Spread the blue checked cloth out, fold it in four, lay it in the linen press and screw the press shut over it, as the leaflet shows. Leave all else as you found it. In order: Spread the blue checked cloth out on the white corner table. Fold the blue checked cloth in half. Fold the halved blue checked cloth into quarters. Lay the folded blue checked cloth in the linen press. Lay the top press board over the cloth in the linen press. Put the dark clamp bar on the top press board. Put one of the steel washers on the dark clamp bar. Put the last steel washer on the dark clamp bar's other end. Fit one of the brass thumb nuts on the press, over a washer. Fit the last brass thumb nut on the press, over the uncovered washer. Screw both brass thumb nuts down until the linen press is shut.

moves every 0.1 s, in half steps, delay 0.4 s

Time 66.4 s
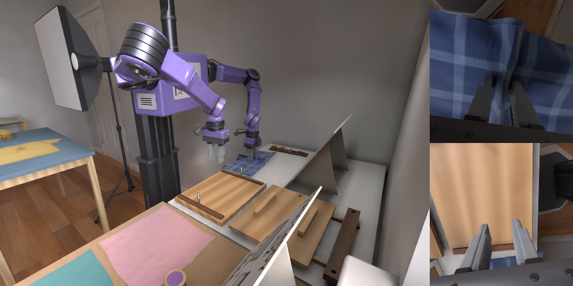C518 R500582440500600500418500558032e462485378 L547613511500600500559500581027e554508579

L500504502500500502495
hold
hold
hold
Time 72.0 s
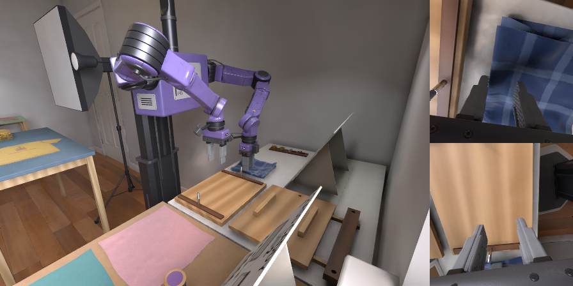C518 R500582440500600500418500558044e462485378 L537604473500600500559500581038e562508544

R551506512503502497500 L550504516494578499500e495504540
R578510518505502497500 L548506515494580499500e494506534
R597512523507502496500 L548506515494580499500e495502532
R611514526507502496500 L548508515494580499500e494506525
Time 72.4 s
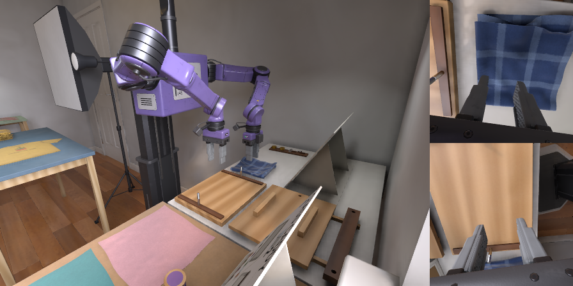C518 R500582440500600500418500558044e463486378 L544596478500600498578502562038e563504554

R615516529508502494500 L548508515494580499500e494506527
R616518531506502493500 L548508515494580499500e495504523
R610526538506502493500 L548506515494578499500e495504521
R597538549 L544504514495574497500e495508513
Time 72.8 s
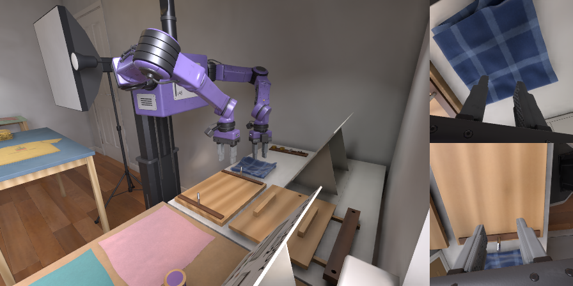C518 R515584443502600503419500559044e471490383 L553597481498600494599503516038e562505560

R583548560503502497500 L536504512496564499500
R565552564e545552570 L526504510498548500500
R547548556 L517504508498530500500
R530536540
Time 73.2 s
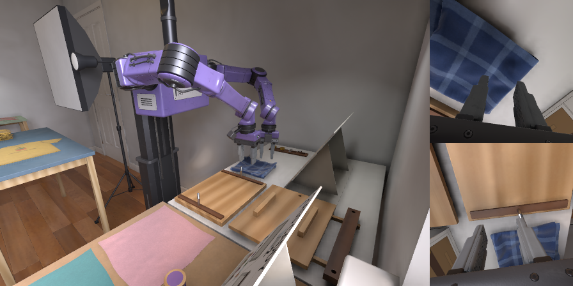C518 R536588450505600507420500560044e482497394 L562598484495600492594502465038e560506563

R517520524
R508508510
hold
hold
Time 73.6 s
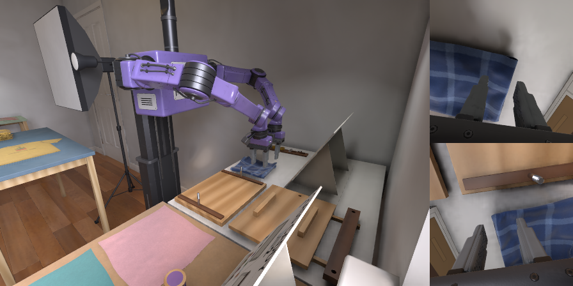C518 R548597460505600508421500561044e490506406 L567599486493599492580500440038e560507564

hold
R504520501 L504518501500500500506
R506538501 L506536501
R505546503 L508544502500502500500
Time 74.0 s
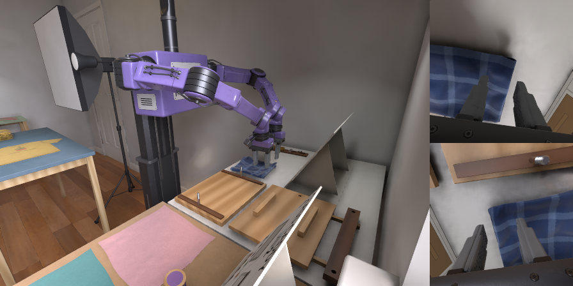C518 R549599463506600508421500561044e491507408 L567599486494599492580500440038e560507564

R506536501 L506536499
R504528501 L502528499
R500522500e497522505 L500522500
R500520502 L500520500
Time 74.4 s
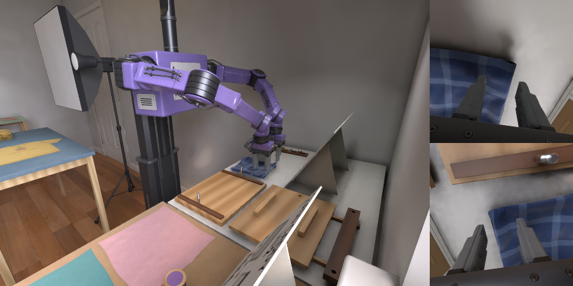C518 R550604463506600508421500561044e491510410 L568604486493599492580500439044e560509563

R500520500 L500520500
R500520500 L500520500
R500518498 L500516500
L500510500
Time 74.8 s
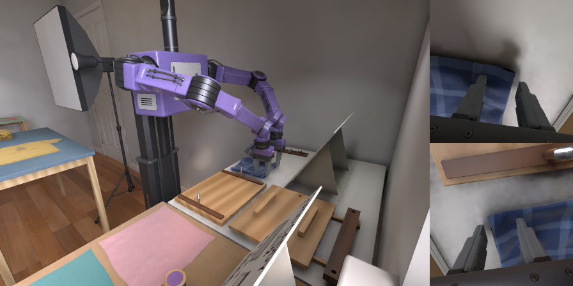C518 R551609463506600508421500561044e491514412 L568609486494599492579500439044e560511561

hold
hold
hold
R500504500500500500460 L500508500500500500460
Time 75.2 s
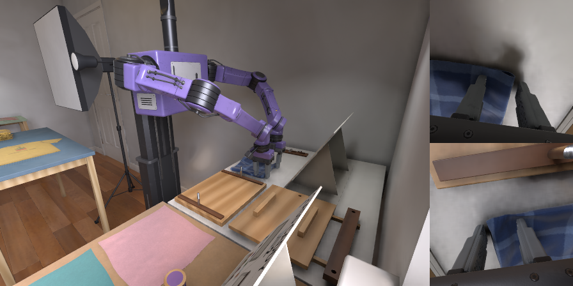C518 R551612463506600508421500561044e491516413 L568611486494599492579500439044e560512560

R500504498500500500460 L500508500500500500460
R500504498500500500460 L500508500498500500460
L502508500499500498494
hold
